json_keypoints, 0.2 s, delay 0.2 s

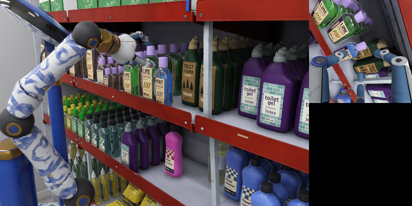R 280 125 581, 49 81 -32, 82 -31 48, 74, tips 0 -45 147, 39 22 147, -39 23 147. Camera 419 -861 696, -10 96 -27, 99 10 -1
{"arm": {"points": [221.2, 27.9, 619.5, 241.7, 139.6, 558.6, 319.1, 110.2, 603.6], "thumb": [0.0, -45.0, 146.8], "index": [38.9, 22.4, 146.5], "middle": [-39.4, 22.6, 146.8]}}

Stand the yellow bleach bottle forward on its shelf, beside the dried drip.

{"arm": {"points": [221.1, 28.1, 606.2, 241.5, 139.8, 545.2, 319.1, 110.4, 590.2], "thumb": [0.0, -45.2, 146.8], "index": [39.3, 22.5, 146.6], "middle": [-39.7, 22.3, 146.9]}}
